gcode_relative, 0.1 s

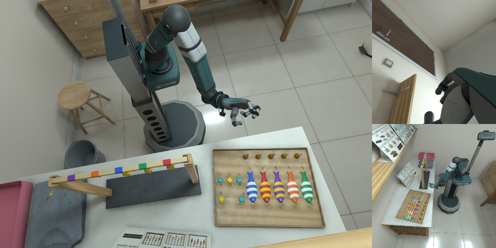R 326 -507 1168, -10 -97 22, 89 1 45, 25, tips 16 19 106, 16 75 107, 6 43 74. Base. Camera 89 -776 1908, 1 41 -91, 96 -25 -10

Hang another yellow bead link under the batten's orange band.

G91 G1 X-2.2 Y-5.0 Z-9.2 A2.7 B0.2 C0.1 S18.7
